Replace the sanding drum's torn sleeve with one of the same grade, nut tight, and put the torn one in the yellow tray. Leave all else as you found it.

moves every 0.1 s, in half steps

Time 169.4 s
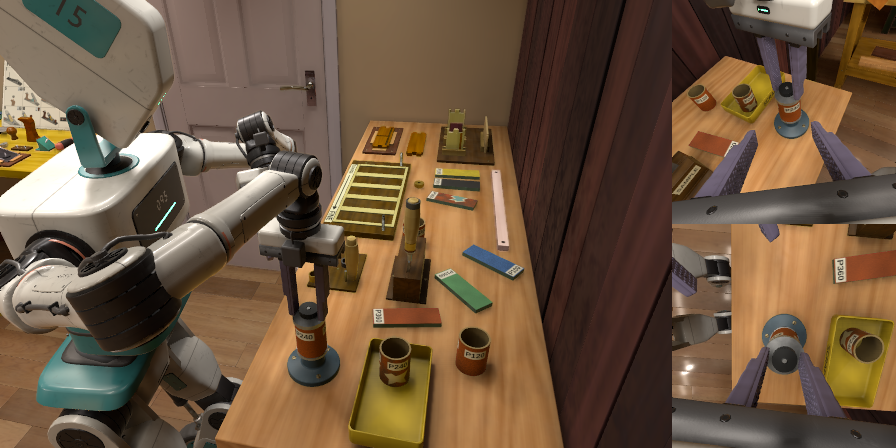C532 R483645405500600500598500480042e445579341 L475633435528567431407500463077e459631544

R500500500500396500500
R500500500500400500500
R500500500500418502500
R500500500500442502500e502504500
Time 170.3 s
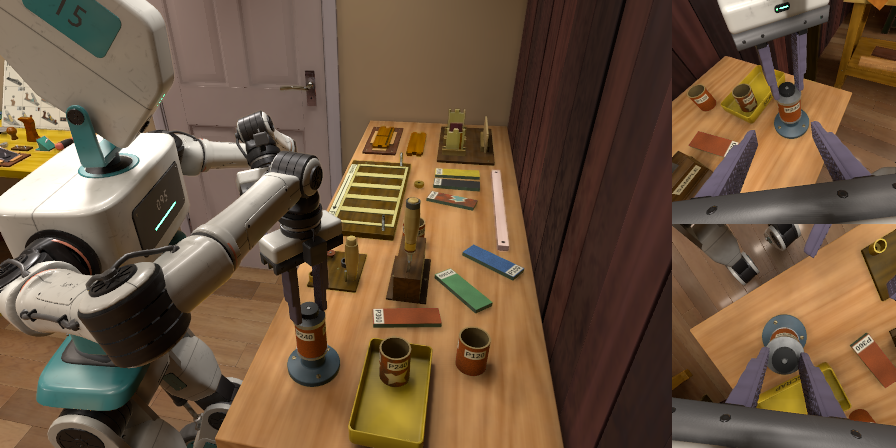C532 R483645405500600500579500562042e446583340 L475634435528567431407500463077e459631544

R500500500500500500460
R500500500500500500460
hold
R498500500500500500467
hold
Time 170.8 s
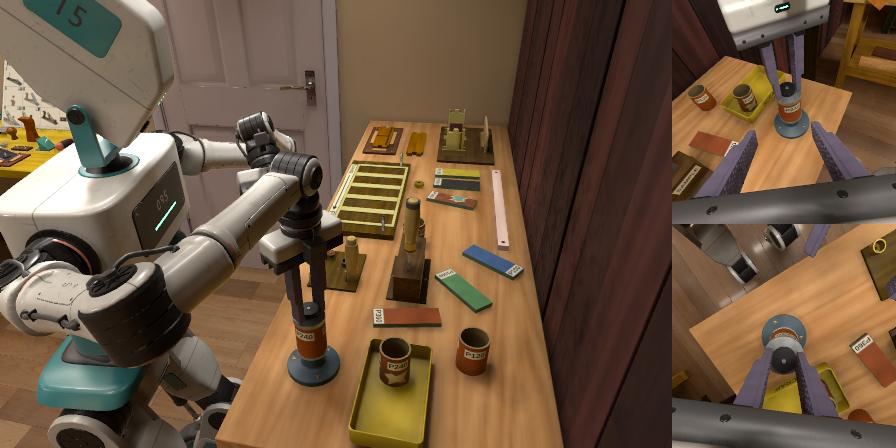C532 R483645406500600500578500562032e446583340 L475634435528567431407500463077e459631544

R500500500500506500500
R500500500500518500500
R500500500500530500500
R500500500500542500500
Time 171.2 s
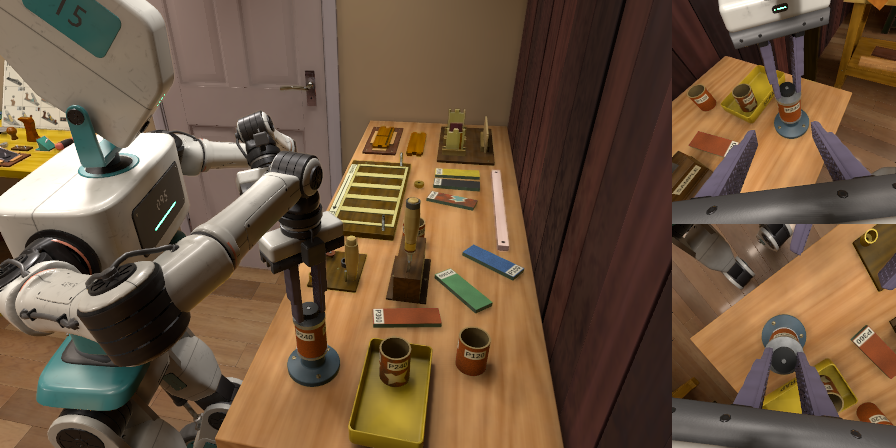C532 R483645406500600500586500551032e446582340 L475634435528567431407500463077e459631544

R498500500500556500500
R498500500500566500500
R500500500500572500500e494484502
R500500500500574500500
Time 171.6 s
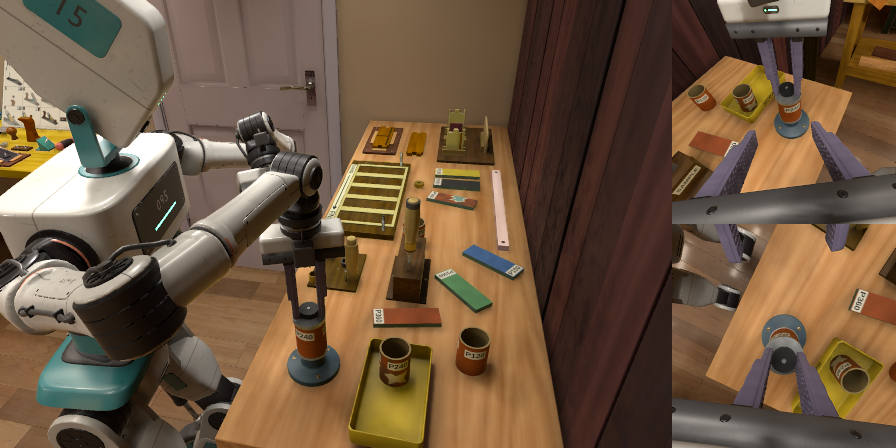C532 R483645406500600500600500505032e445580340 L475634435528567431407500463077e459631544

R500500500500574500500
R500500500500574500500
R500500500500574500500
R500500500500574500500e492480504
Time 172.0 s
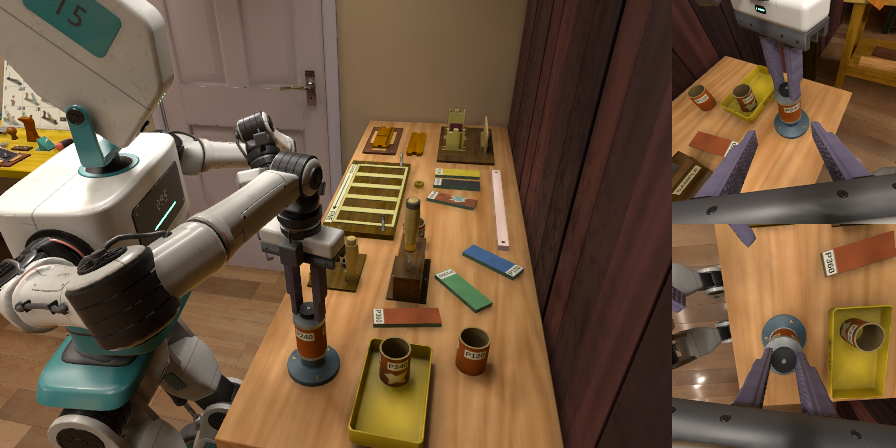C532 R483645406500600500587500450032e445578341 L475634435528567431407500463077e459631544

R500500500500574500500
R500500500500574500500
R500500500500574500500
R500500500500574500500
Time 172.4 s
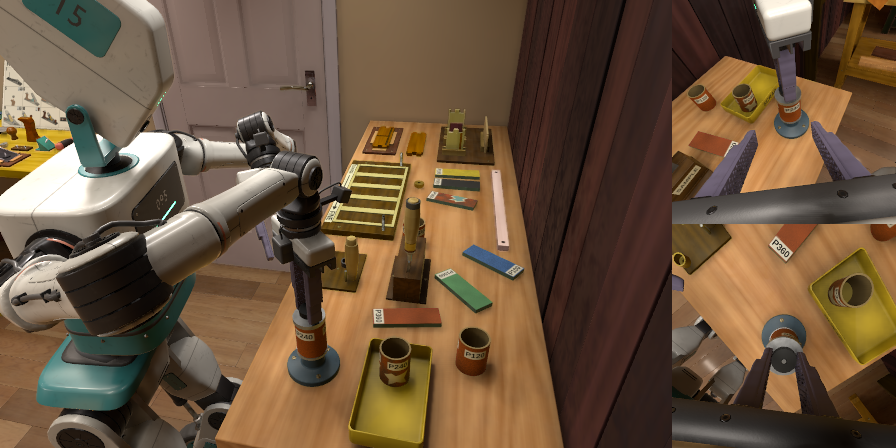C532 R483645406500600500546500411032e443574342 L475634435528567431407500463077e459631544

R500500500500574500500e492482506
R500500500500574500500
R500500500500574500500
R500500500500574500500
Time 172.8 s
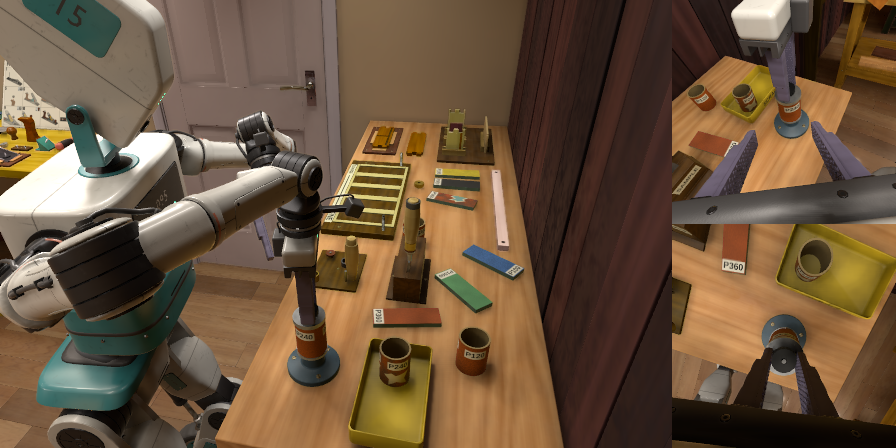C532 R483645406500600500491500400032e442570343 L475634435528567431407500463077e459631544

R500500500500574500500e490480508
R500500500500574500500
R500500500500574500500
R500500500500574500500
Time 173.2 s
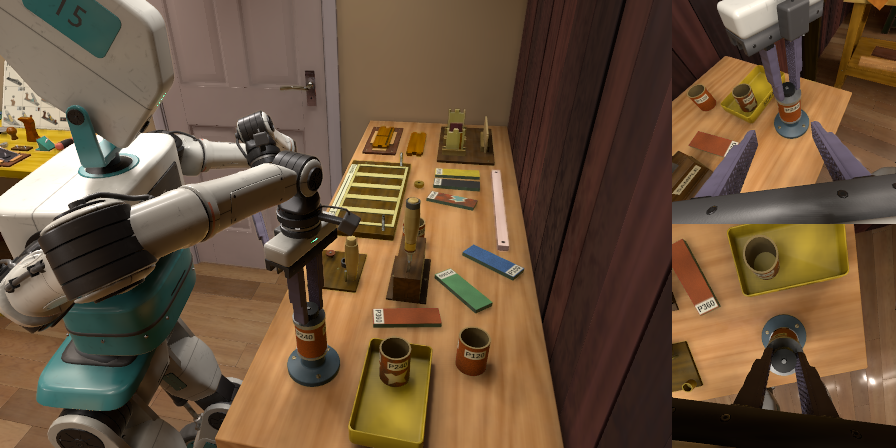C532 R483645406500600500438500421032e440566345 L475634435528567431407500463077e459631544

R500500500500572500500
R500500500500572500500
R500500500500576500500e488476514
R500500500500576500500
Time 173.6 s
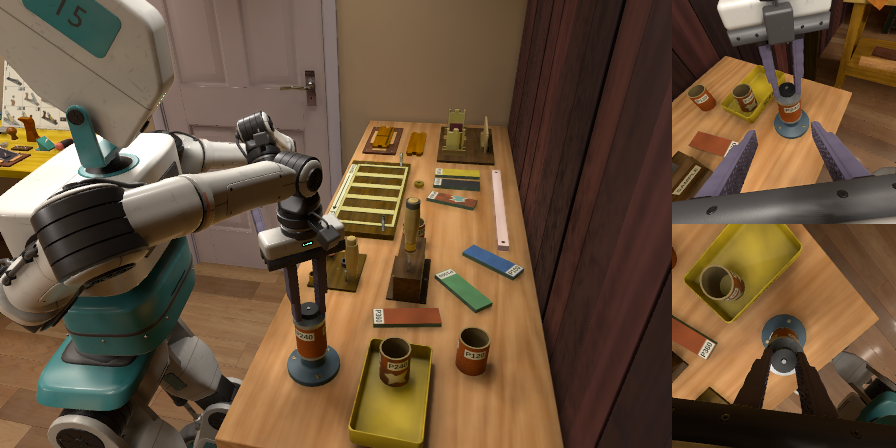C532 R483645406500600500409500459032e438562347 L475634435528567431407500463077e459631544

R498500500500568500500
R500498498500558500500
R500498498500540500500
hold
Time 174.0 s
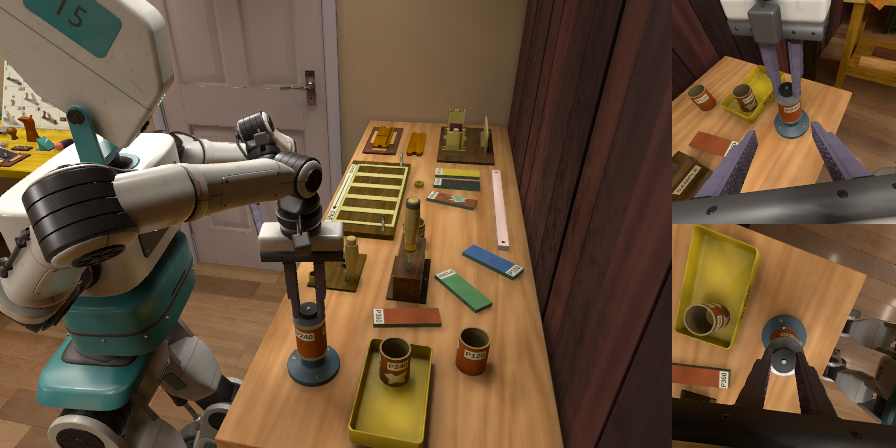C532 R483645405500600500400500505030e436559349 L475634435528567431407500463077e459631544

R500500500500500500500
hold
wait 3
R500500500500502500500
R500500500500514500500
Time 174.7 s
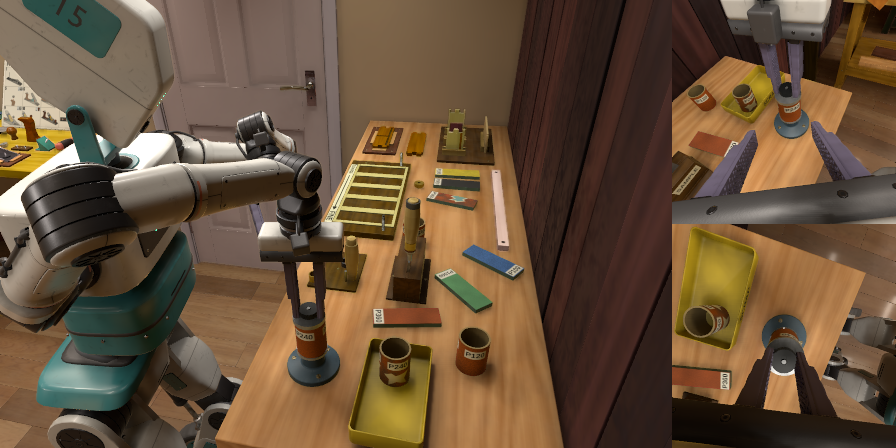C532 R483645405500600501400500508030e436559349 L475634435528567431407500463077e459631544

R500500500500530500500
R500500500500538500500
R500500500500534500500
R500500500500520500500
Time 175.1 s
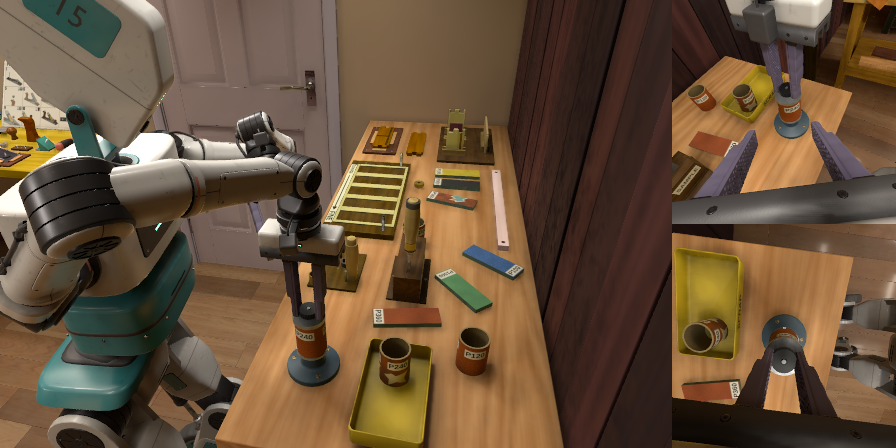C532 R483645406500600500403500526030e435558350 L475634435528567431407500463077e459631544

hold
hold
R500500500500520500500
R500500500500530500500
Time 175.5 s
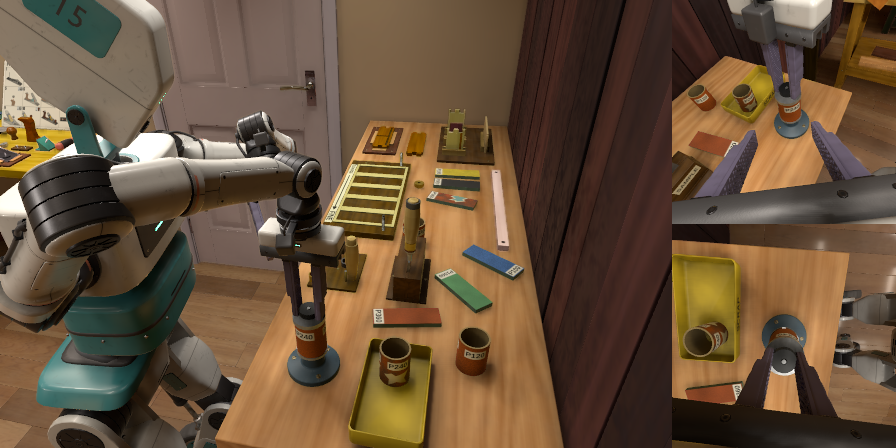C532 R483645406500600500406500533030e435557351 L475634435528567431407500463077e459631544

R500500500500536500500
R500500500500538500500
R500500500500532500500e492486514
R500500500500524500500e486476522
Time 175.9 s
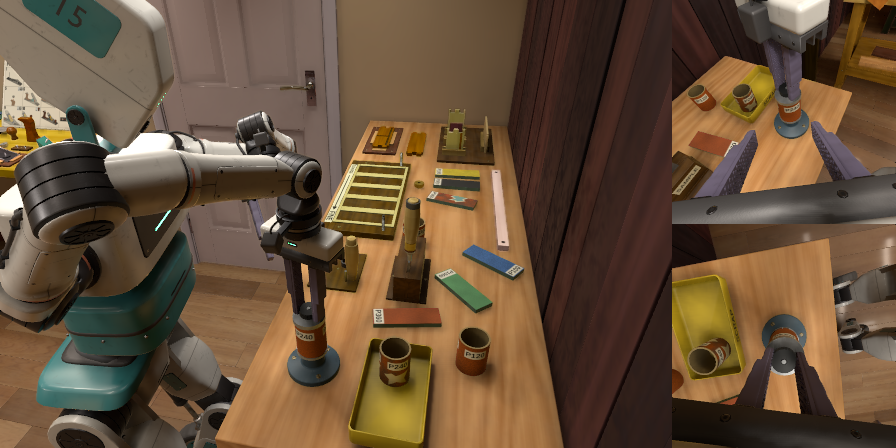C532 R483645406501600500416500554030e434555353 L475634435528567431407500463077e459631544

R500500500500512500500
hold
hold
R500500500500510500500e488480524
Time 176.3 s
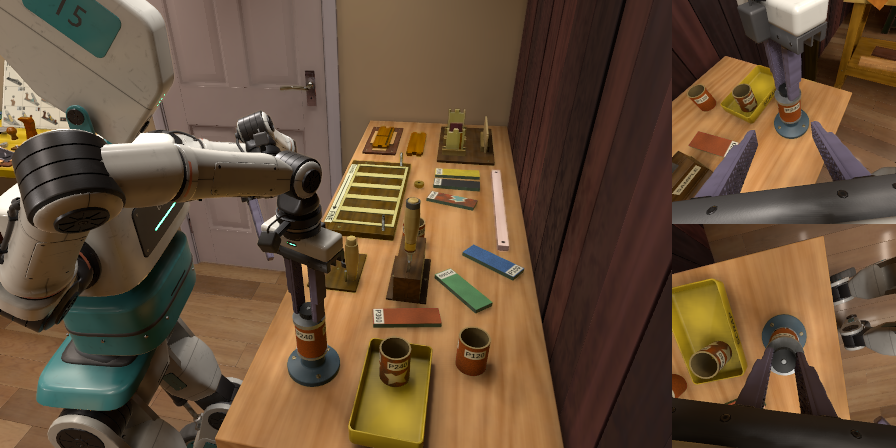C532 R483645406501600500418500557030e433553355 L475634435528567431407500463077e459631544

R500500500500520502500e478466544
R498500500500522502500e478468546
R500500500500518500500e482476536
R500500500500510500500
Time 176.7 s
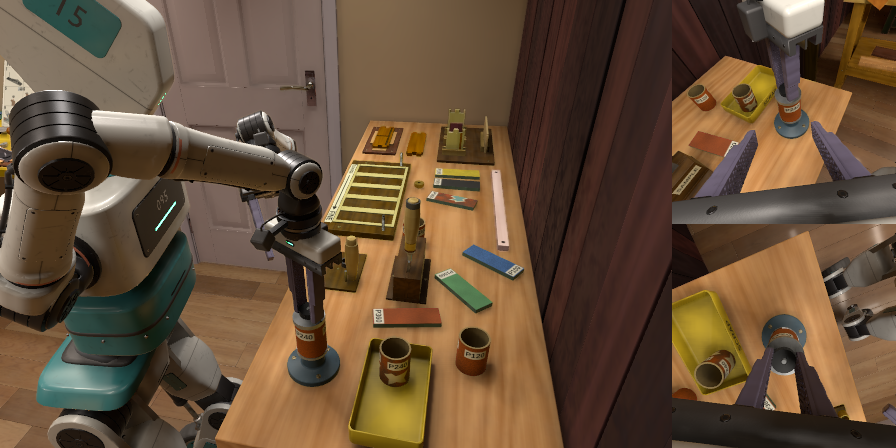C532 R483645406501600500427500569030e428546364 L475634435528567431407500463077e459631544

hold
hold
R500500500500498500512
R500500500500494500500
R500500500500482500500
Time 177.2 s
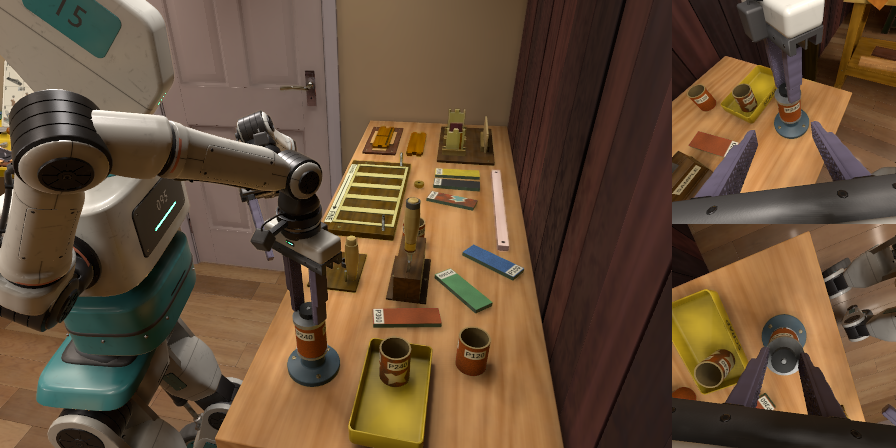C532 R483645406501600500425500566042e428546364 L475634435528567431407500463077e459631544

R500500500500468500500
R500500500500448500500
R500500500500430500500
R500500500500418500500e524538452
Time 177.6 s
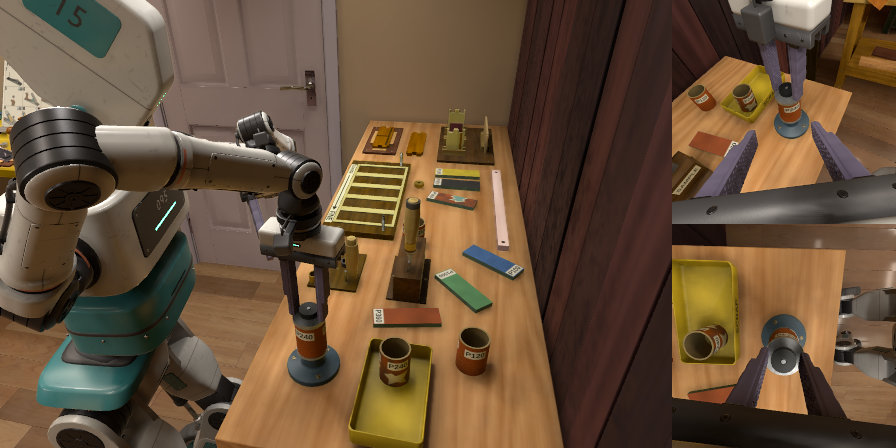C532 R483645406500600500406500535042e430549359 L475633435528567431407500463077e459631544

R500500500500410500500e532552440
R502500498500408500500
R502500498500408500500
R500498502500406498500
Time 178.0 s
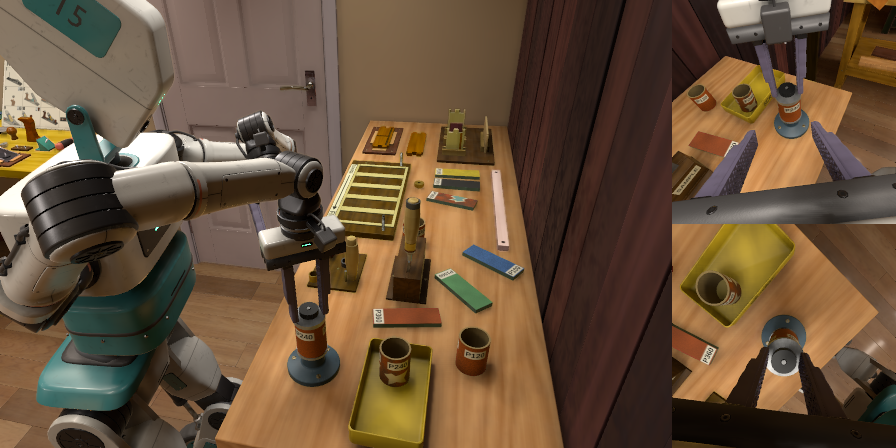C532 R483645405500600500409500458042e436559350 L475634435528567431407500463077e459631544

R500500500500406498500
R498500500500406500500
R500500500500406500500
R500500500500406500500
